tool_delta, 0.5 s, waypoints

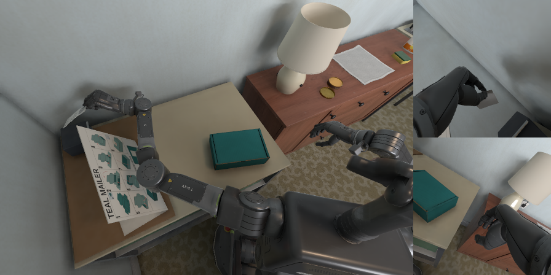R 478 663 378, -23 97 9, -39 -17 91, 23, tips 15 28 124, 21 65 125, 4 66 125, -12 66 121, -28 68 109. L -462 614 489, -91 39 -18, 41 90 -16, 0, tips 15 -43 124, 17 -54 125, 6 -45 64, -10 -42 57, -22 -41 51. Base. Camera 1629, 3 87 50, 100 -4 0

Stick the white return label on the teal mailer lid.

R499500500500500500499t500500499i500500500m500501500r500500500l500500500 L536525383494519491500t503486494i502515494m500500499r500499499l501501501 B500500500
